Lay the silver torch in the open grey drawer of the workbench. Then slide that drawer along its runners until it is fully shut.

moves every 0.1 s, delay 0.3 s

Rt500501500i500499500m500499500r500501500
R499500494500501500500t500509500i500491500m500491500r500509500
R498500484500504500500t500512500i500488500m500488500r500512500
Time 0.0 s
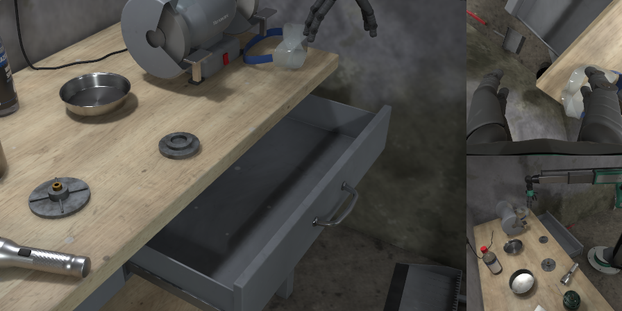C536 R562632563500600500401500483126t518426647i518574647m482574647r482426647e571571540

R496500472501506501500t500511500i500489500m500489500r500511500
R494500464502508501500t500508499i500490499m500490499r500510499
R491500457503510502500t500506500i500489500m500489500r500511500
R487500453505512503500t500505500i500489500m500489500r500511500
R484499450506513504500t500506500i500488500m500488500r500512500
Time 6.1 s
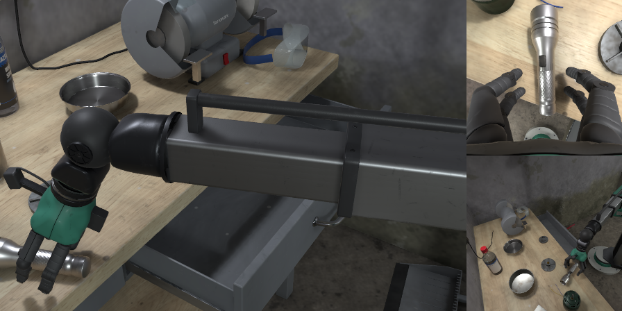C536 R433648399458591508519500598069t518457646i518543647m482543647r482457647e483592389

R499501501500500499500
R499502501500500498500t500505500i500495500m500495500r500505500
R498502501500500498500t500505500i500495500m500495500r500505500
R498502502499500498500t500505500i500495500m500495500r500505500
R499502502499500498500t500505500i500495500m500495500r500505500
R499501501500500498500t500505500i500495500m500495500r500505500
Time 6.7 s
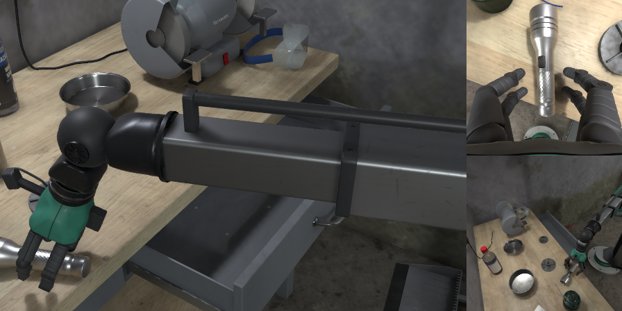C536 R433648400460591508519500598060t518462646i518538647m482538647r482462647e482592390

R499501501500500498500t500505500i500495500m500495500r500505500
R499502501499500498500t500505500i500495500m500495500r500505500
R500501500499500498500t500505500i500495500m500495500r500505500
R500501500500500498500t500505500i500494500m500494500r500506500
R500501500500500498500t500505500i500494500m500494500r500506500
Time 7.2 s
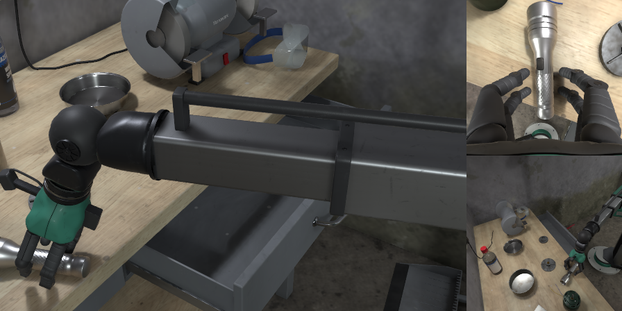C536 R432649401464593507519500598043t518471647i518530647m482530647r482470647e479592391

Rt500505500i500494500m500494500r500506500
R500501500500500499500t500505500i500494500m500494500r500506500
Rt500505500i500494500m500494500r500506500
Rt500499500i500498500m500494500r500506500
Rt500499500i500499500m500494500r500506500
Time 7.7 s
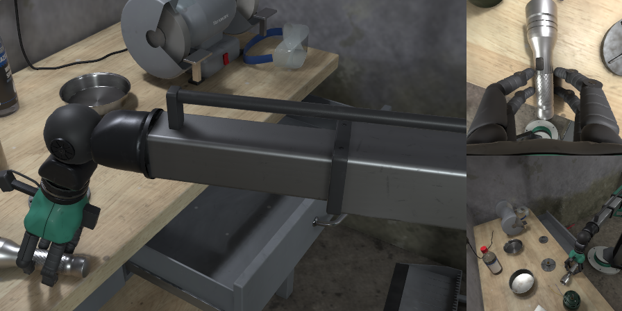C536 R432650400466594506519500598029t518478647i518523647m482524647r482476647e477592391

Rm500494500r500506500
Rm500497500r500501500
R499501500t500515495i500478492m500479492r500521492
Rt500528486i500460478m500461478r500539478
Rt500537479i500450465m500451465r500549465
Rm500452466r500548466
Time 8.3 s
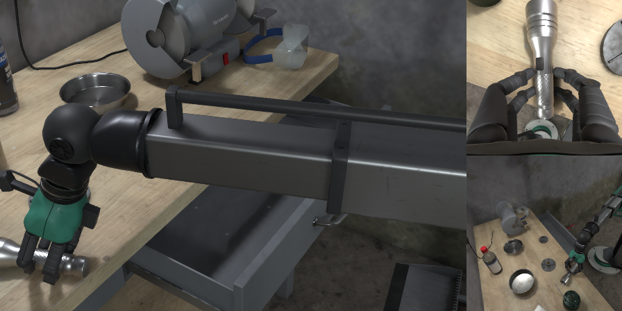C536 R432650401467594507519500598027t518478647i518521647m482521647r482479647e477592391

Rt500534480m500453467r500547467
hold
hold
R500496500e499495501
R500488500t500530485i500456473m500458474r500542474e499487501
R500479500t500526488i500461478m500462479r500537479e500481500
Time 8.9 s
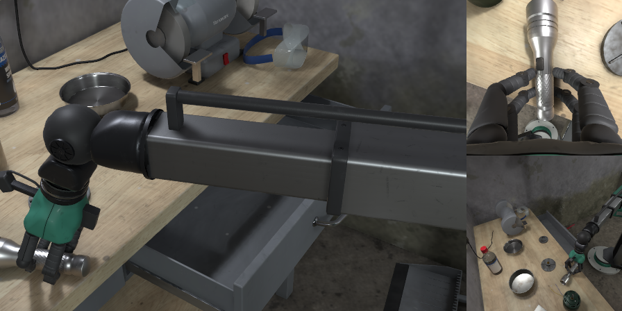C536 R432650400466594507518500598022t519481645i518519646m482518646r482483646e477592391

R500474500t500529485i500457473m500458474r500541474e501478500
R500475500t500533482i500453469m500455470r500545470e501478500
R500480500t500534480i500451466m500453467r500547467e500481500
R500489500e499489500
hold
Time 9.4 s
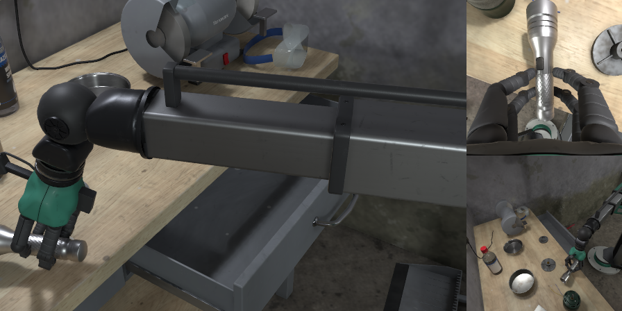C536 R432641401466594507519500598022t519481646i518519646m482518646r482483646e477585391

hold
R509500505500497501500
R519499511500493501500
R529499517501489500500
R536500521501487500500
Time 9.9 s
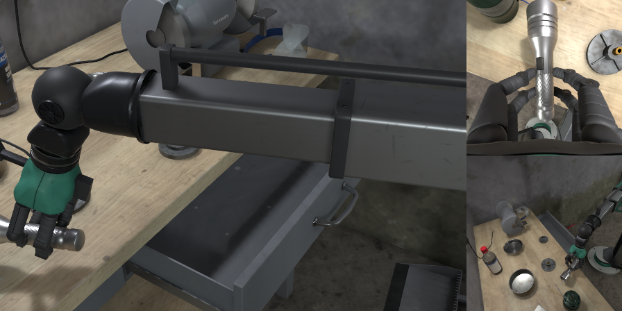C536 R432637401467594506518500598022t519481645i518519646m482518646r482483646e477579391

R541499524501485500500
R544499527501482501500
R544500527501481501500
R543500527501482500500
R541500527501482500500
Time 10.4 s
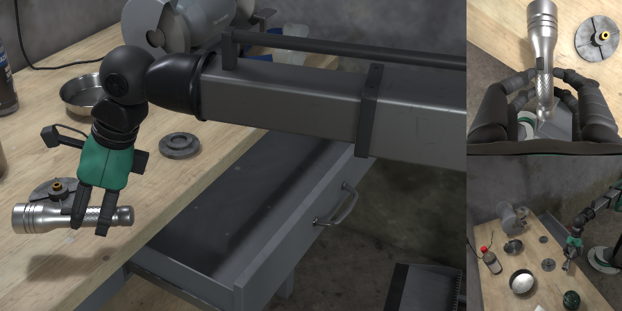C536 R450637412466594499494498600022t519481645i518519646m482518646r482483646e493579402

R541500527501481500500
R541499527501481501500
R540499527501482501500
R540500528501482501500
R540500529501482501500
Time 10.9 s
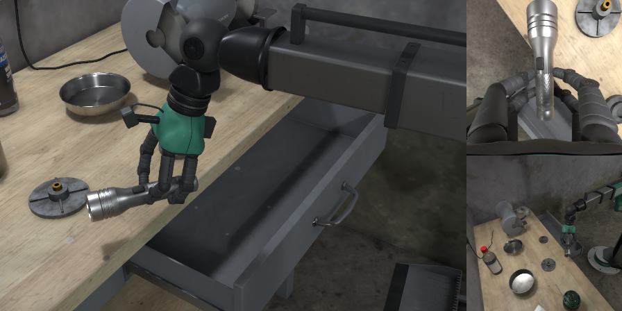C536 R473637427467594489459497591022t519481645i518519646m482518646r482483646e514580420

R541500531501481501500
R540500532502482501500
R535500529502484501500
R530500525501487501500
R523500521501490501500
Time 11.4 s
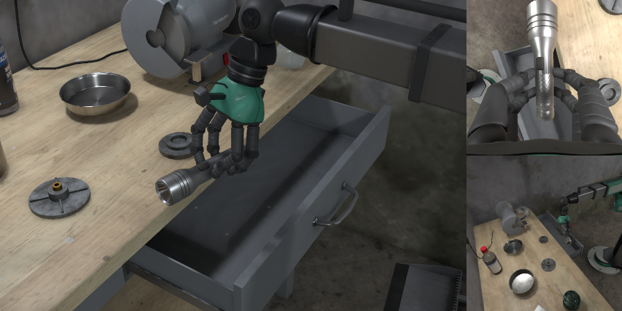C536 R496637443471593479431494572022t519481645i518519646m482518646r482483646e532580439

R517500517501492501500
R511500511500495500500
R507500507500497500500
R503500503
hold
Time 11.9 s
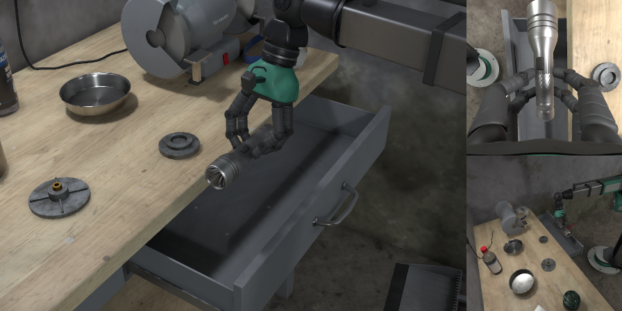C536 R509637455473593476417491556022t519481645i518519646m482518646r482483646e543580452

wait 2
R500502500e500503501
R500507500e500508501
R500513500e500514501
R500519500499500500500e500518501
R500523500e499521500
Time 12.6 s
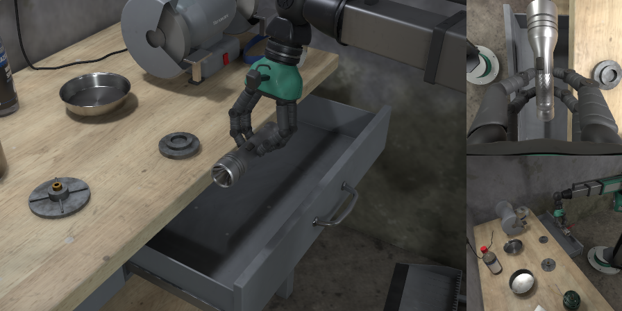C536 R510637456474593475417491554022t519481645i518519646m482518646r482483646e544580454

R500527500e498522499
R500528500e498522498
R500526500e500522499
R500527500e500522499
R501526500e501522500
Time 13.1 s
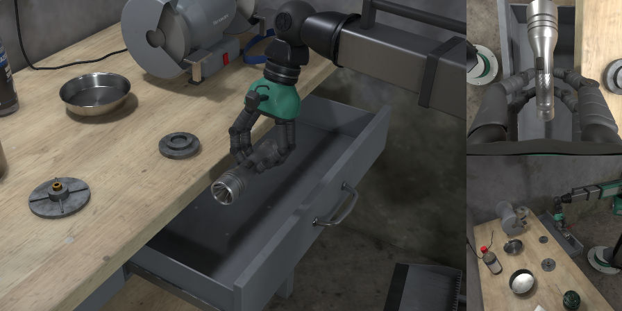C536 R510648456475594475416492554022t519481645i518519646m482518646r482483646e544590454

R500526500e501522500
R500527500e500522499
R500526500e500522499
R501526500e501522500
R501526500e501522500
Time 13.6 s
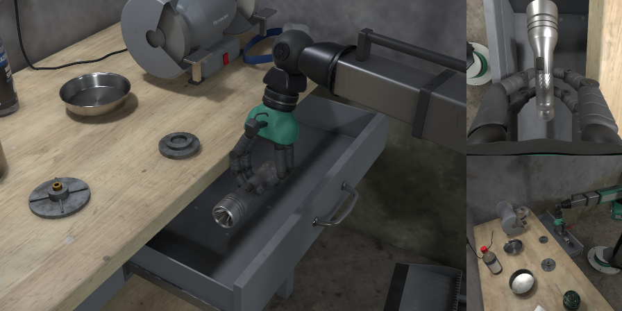C536 R510660456475594476416492554022t519481645i518519646m482518646r482483646e544603454

R500526500e500522500
R500526500e500522500
R500526500e500522500
R500527500e500522499
R500526500e500522500
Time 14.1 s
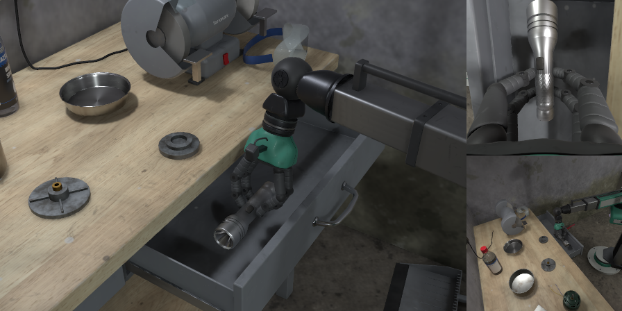C536 R510673456475594476416492554022t519481645i518519646m482518646r482483646e544615454

R500522500e502522501
R500516500e503518502
R500509500e501510501
hold
hold
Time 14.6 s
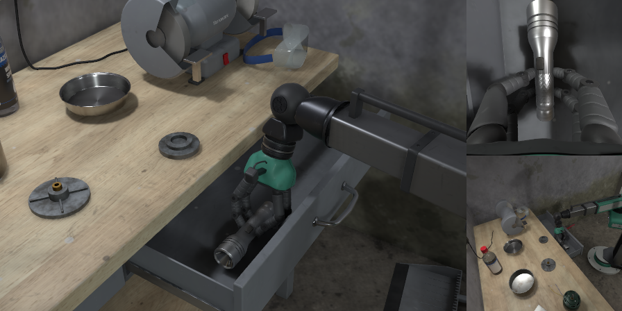C536 R510685456474593475416492554022t519481645i518519646m482518646r482483646e544628454

Rt499529485i501456473m501458474r501541475
Rt500513495i500479492m500480492r500520492
R501499501499500502500t500499500i500500501m500500501r500500501
R501498501498500503500t500498500i500502500m500501500r500499500
Rt500498500i500503500m500502500r500498500
R500499500t500497500i500503499m500503499r500497499
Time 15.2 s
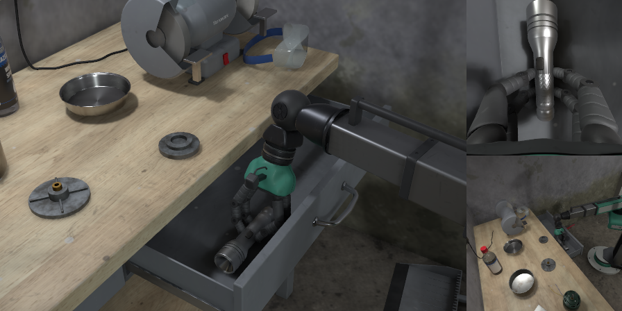C536 R510687456474593475417491554023t518480646i518520647m482519646r482482646e545630455

Rt500492500i500508499m500509499r500490499
Ri500507500m500510500r500490500
Ri500506500m500507500
R500499500t500498500r500497500
R500495500t500499501r500499500e500495500
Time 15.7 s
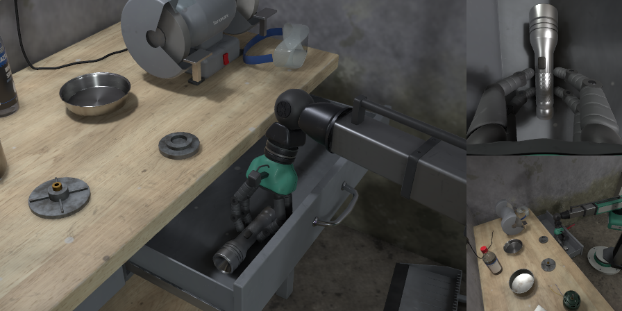C536 R510687456472592473417490555032t518476646i518524646m482524646r482477646e546630455

R500489500e500489500
R500482500e500483501
R500476500e501479501
R500471500e502478503
R500472500e502478502
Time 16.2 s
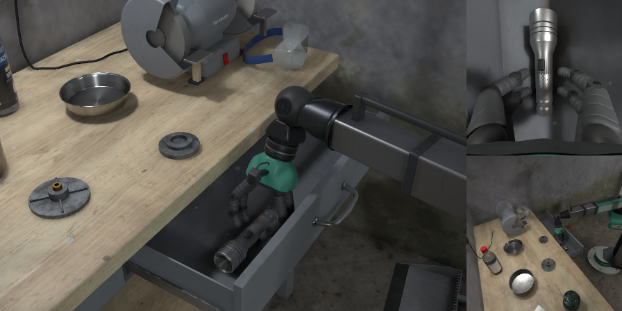C536 R510684456472592473417490555044t518470647i518530646m482530646r482470646e546628455

R500472500e501478501
R500473499e500478500
R500474500e500478500
R500474500e500478500
R500473500e500478501
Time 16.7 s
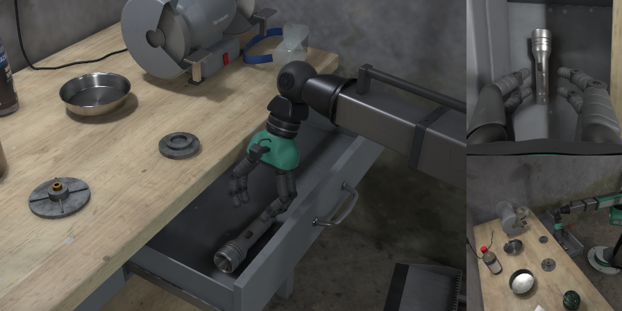C536 R510672456470591472417490555044t518470647i518530646m482530646r482470646e546615456

R500476500e499478500
R500481500e497480498
R500490500e498489499
hold
hold
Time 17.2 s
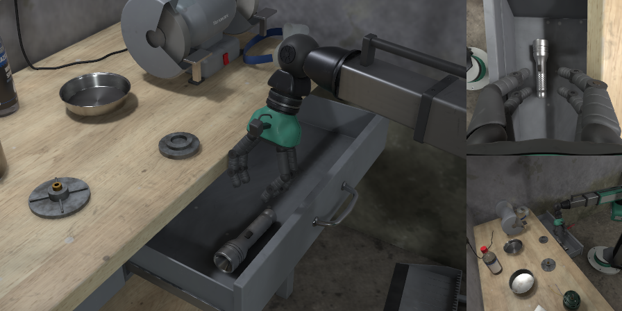C536 R510659456471592472417490555044t518470647i518530646m482530646r482470646e546603456

hold
hold
R505500500502497501500t500506500i500494500m500495500r500505500
R511500499504493503500t500512500i500488500m500489500r500511500
R516501499507490504500t500512500i500488500m500489500r500511500
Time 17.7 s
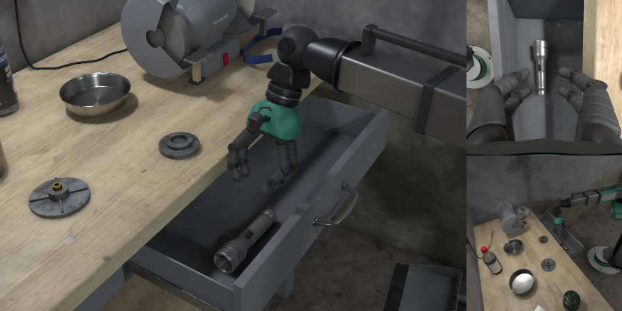C536 R510657456472592473417490555044t518470647i518530646m482530646r482470646e546600455

R519501499509488505500t500506500i500490500m500489500r500511500
R520501499510487505500t500505500i500495500m500496500r500504500
R520501499510486504500i500497500m500496500r500504500
R519502499510486503500t500505498i500494498m500495498r500505498
R519502499511486503500t500514495i500481492m500481493r500518493
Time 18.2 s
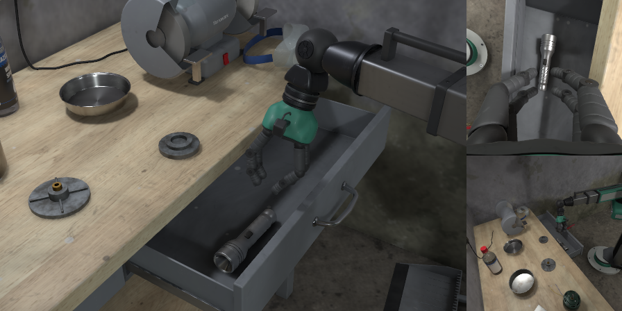C536 R519657456469593480409477536018t518482647i518517647m482518646r482483646e555600451

R519501499511486502500t500503499i500496499m500497499r500503499
R519501499510486501500t500507497i500490496m500490496r500510496
R518502499510486501500t500493503i500509504m500508504r500492504
R518502499509486501500
R518501500509486500500
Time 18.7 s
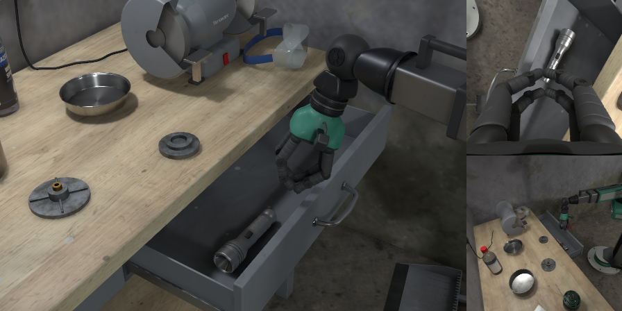C536 R528658456468594489405469508000t518491644i518507643m482508643r482492643e564600445

R517501500509486499500
R517501499509486499500t500499500
R518501499509486498500i500501500
R518501499509486498500
R518501499509485497500
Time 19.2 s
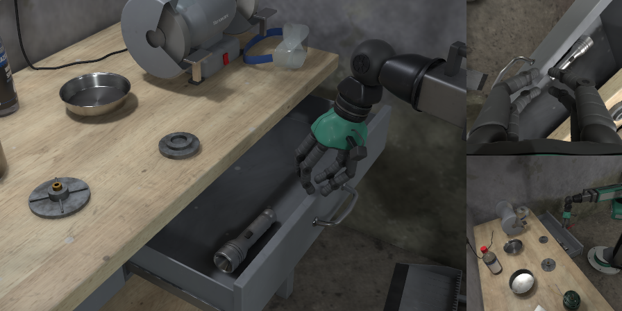C536 R538659456469595497408470477013t518485647i518514647m482514647r482485646e573600440

R518501499508485497500
R519501499508485497500
R519501499508485496500
R520501499507485496500
R520501500507485495500
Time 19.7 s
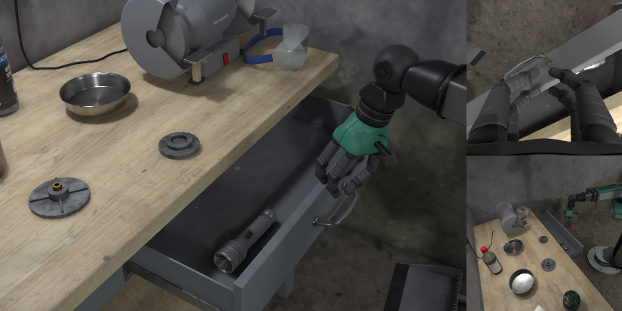C536 R548659456473596505417479448014t518485647i518515647m482515647r482485647e580600435

R520501500507485495500
R518500499505486496500
R517500499504488496500
R513501500503491496500
R508501500502494497500
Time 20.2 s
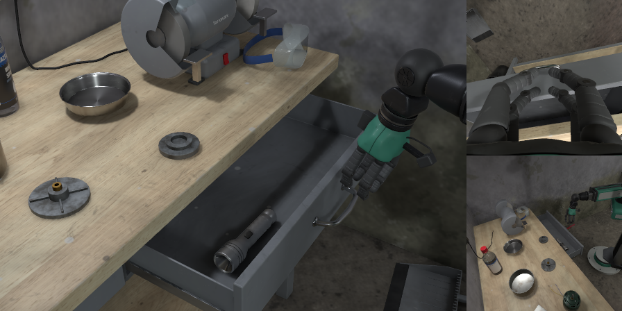C536 R559660456478597511435494424014t518485647i518515647m482515647r482485647e588600430

R504501500501497499500
hold
R500500500
hold
hold
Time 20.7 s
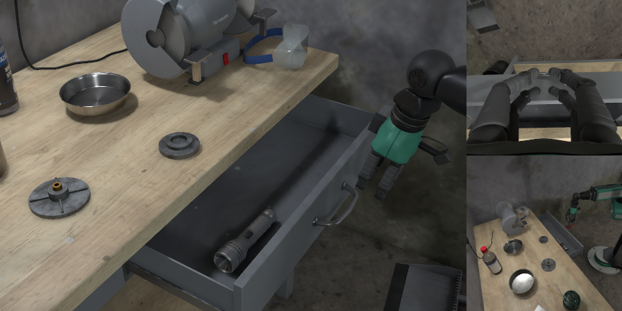C536 R565660456481597512445500416014t518485647i518515647m482515647r482485647e592600429

R500502500
R500508500e500508499
R500516500e500516499
R500522500e500520500
R500527500e499522500
R500529500e498522501
R500527500e499522500
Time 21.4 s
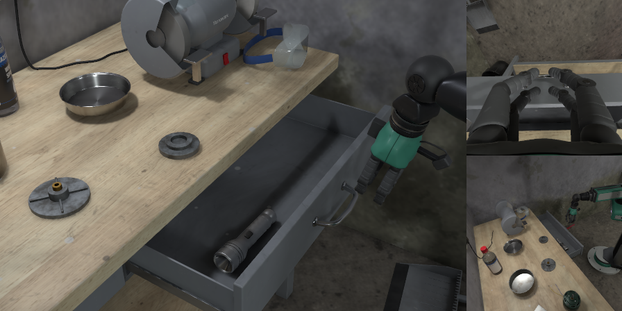C536 R565664456481597512445500416014t518485647i518515647m482515647r482485647e592604429

R501528500e500522500
R500528500e500522500
R500527500e500522500
R500528500e500522499
R500528500e500522500
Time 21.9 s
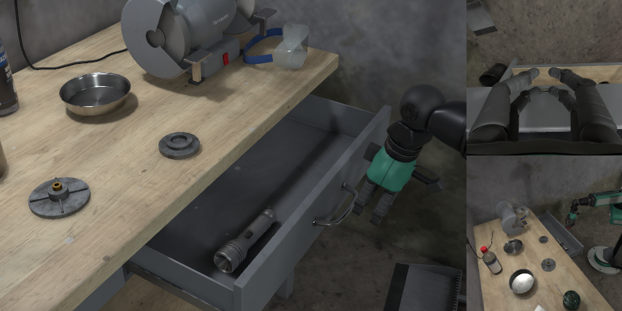C536 R565676456482598511445500416014t518485647i518515647m482515647r482485647e591616429

R500527500e500522499
R500523500e501522498
R500517500e502517498
hold
hold
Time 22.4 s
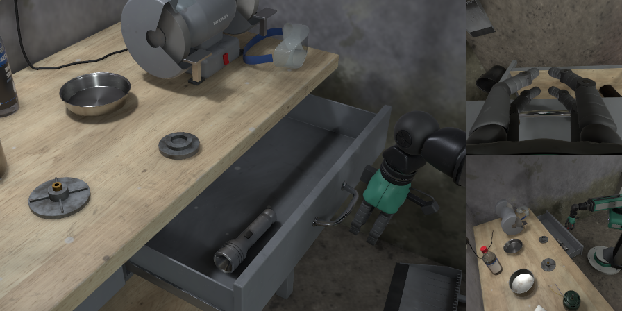C536 R565689456482598511445500416014t518485647i518515647m482515647r482485647e591629429

hold
hold
hold
R496500503
R491500506
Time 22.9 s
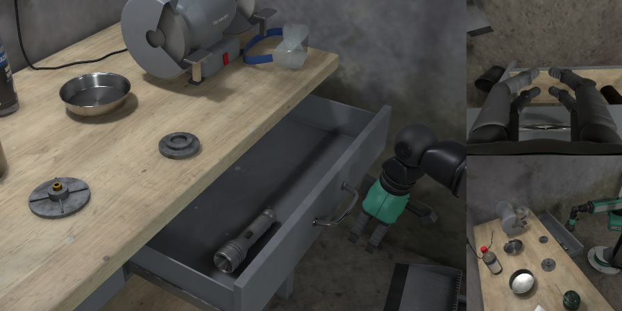C536 R565693456481597512445500416014t518485647i518515647m482515647r482485647e592633429

R487500508
R486500509
R484500510
R482500512501500501500
R477499516502500502500
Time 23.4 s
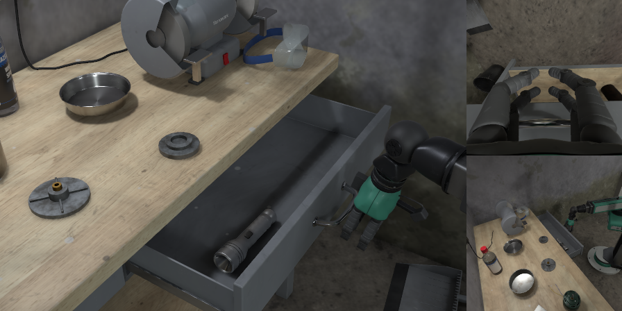C536 R560693458481597512445500416014t518485647i518515647m482515647r482485647e588633431

R473498518502500503500
R468497521503500505500
R464495524505500508500
R463492525506500510500m500501500
R464491525506500510500
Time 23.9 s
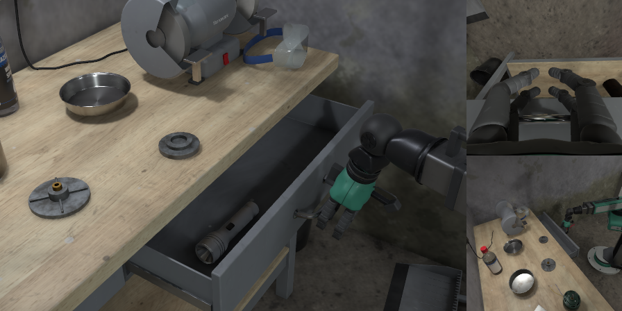C536 R546692467476596515446500416014t518485647i518515647m482515647r482485647e577633439

R465490524507501510500
R467490522506501509500
R469491520505500508500
R473493519503500506500
R477496516502500503500
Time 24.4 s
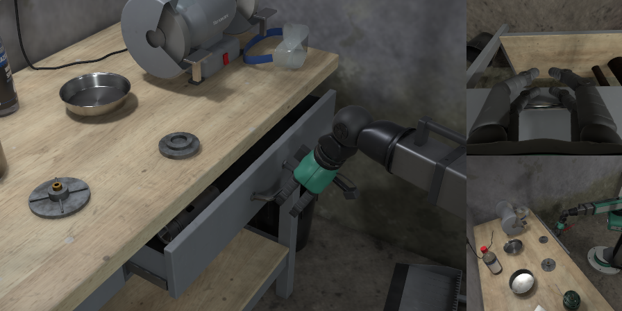C536 R526688481461588526445500416014t518485647i518515647m482516647r482485647e567633446

R481498513m500499499
R485499510
R489499508
R491499506
R493500504
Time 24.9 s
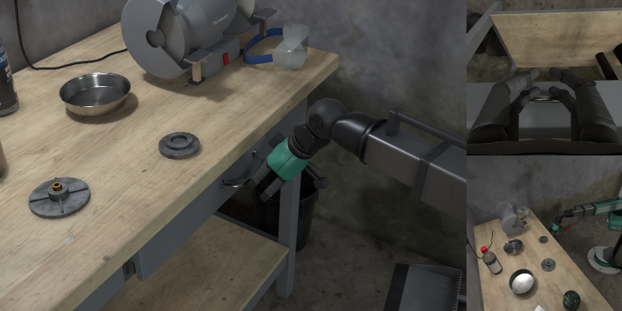C536 R515686488456585529445500416014t518485647i518515647m482515646r482485647e560634452

R495500503
R496500503m500500501
R496500503
R496500502
hold
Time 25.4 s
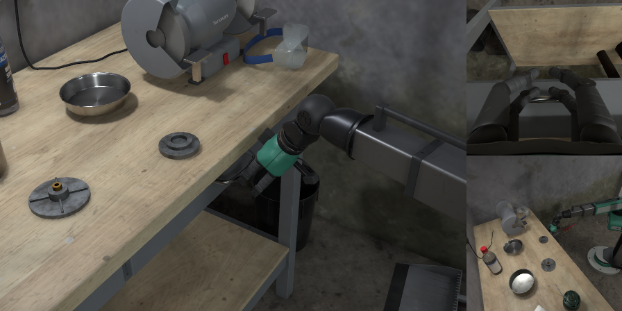C536 R510686491456585529445500416014t518485647i518515647m482515646r482485647e555633455

hold
R502500499t500496500i500504500m500505500r500496500
R509500494t500488500i500513500m500515500r500486500
R520500487t500483500i500518500m500523499r500479499
R528500481m500516500r500485500
R533500478i500508500m500507500r500493500
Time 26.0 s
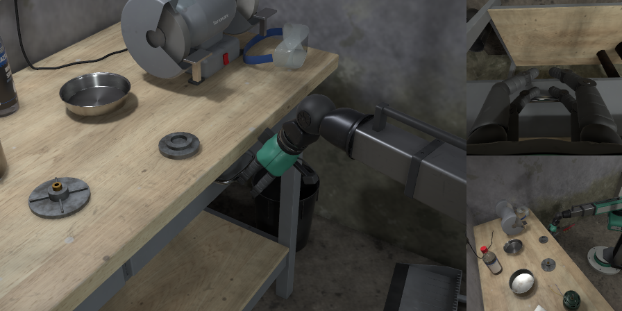C536 R511685491456585529445500416018t518483647i518517647m482517647r482483647e555633455

R534500477
R530500480m500499500
R524500483
R517500489
R511500493
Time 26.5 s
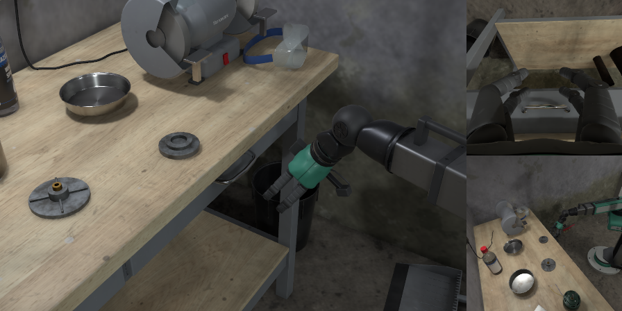C536 R527685480456585529445500416049t518467647i518532647m482534647r482467647e569633445

hold
R501500499
hold
hold
hold
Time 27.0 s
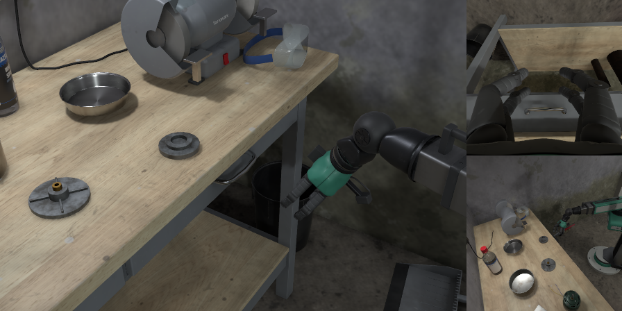C536 R534685476456585529445500416049t518467647i518532647m482534647r482467647e577633439

hold
hold
hold
hold
hold
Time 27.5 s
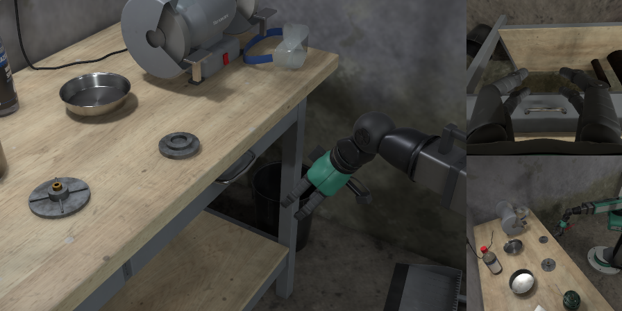C536 R534685476456585529445500416049t518467647i518532647m482534647r482467647e577633439

hold
hold
hold
hold
hold
